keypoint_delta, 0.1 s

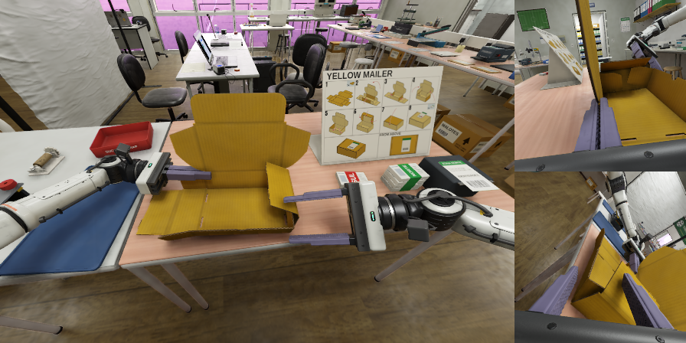R 77 360 221, -95 30 10, -13 -66 74, 76. L -144 377 379, 100 9 3, 4 -3 -100, 2. Base. Head 0 44. Camera 1242, 0 70 72, 100 0 0

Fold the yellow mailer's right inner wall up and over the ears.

R497504495496496527505493508 L500502500499500505500500496 B500500500
